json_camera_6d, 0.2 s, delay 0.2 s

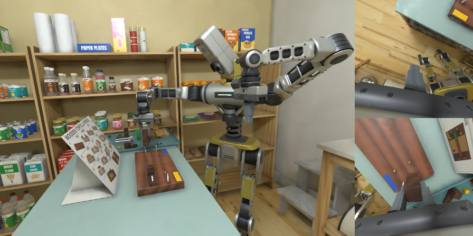R -180 91 1040, 4 98 21, -100 3 4, 30. L 257 7 663, 5 98 20, -43 -16 89, 0. Base. Camera 439, -4 -98 -20
{"right": {"position": [-0.180, 0.091, 1.040], "rotation": [-0.033, 0.211, -0.977, -0.999, 0.034, 0.041], "gripper": 0.030}, "left": {"position": [0.257, 0.007, 0.663], "rotation": [-0.904, 0.125, -0.409, -0.425, -0.161, 0.891], "gripper": 0.000}, "base": [0.000, 0.000, 0.000]}

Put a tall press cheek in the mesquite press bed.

{"right": {"position": [-0.176, 0.111, 1.003], "rotation": [0.241, 0.191, -0.952, -0.970, 0.092, -0.227], "gripper": 0.020}, "left": {"position": [0.257, 0.007, 0.663], "rotation": [-0.904, 0.125, -0.409, -0.425, -0.162, 0.890], "gripper": 0.000}, "base": [0.000, 0.000, 0.000]}
